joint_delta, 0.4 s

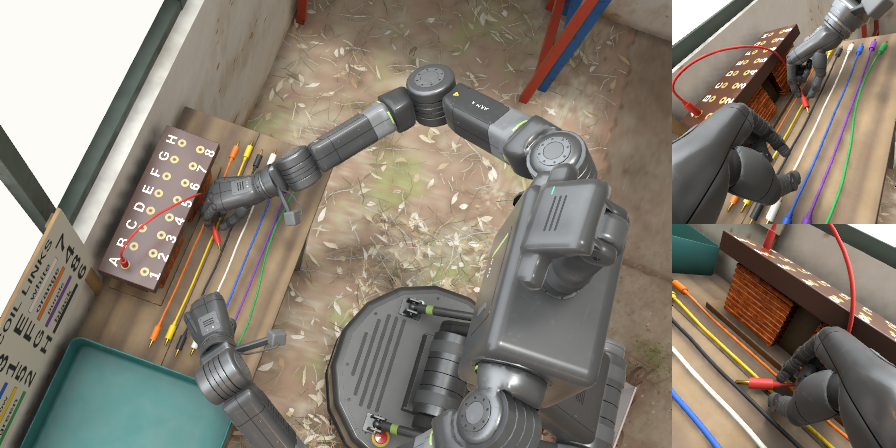R joints 57 32 -74 86 29 -29 51, 592 -36 21, 22 35 -91, 87 36 35, 5, tips 15 33 125, 16 61 126, 6 43 74, -10 40 66, -21 39 60. L joints 36 34 -24 101 67 -73 -10, 502 147 95, -4 -25 -97, -71 69 -14, 9, tips 15 -31 125, 15 -64 126, 6 -44 74, -10 -40 66, -21 -39 59. Torso joints 257. Base. Camera 341 439 1509, 1 -35 -94, -94 -32 10

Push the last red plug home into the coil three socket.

R498498501501497498501495t500505500i500495500m500500500r499500500l500500500 L500500500500500500500501t500500500i500500500m500501499r500500499l501499499 B500500500
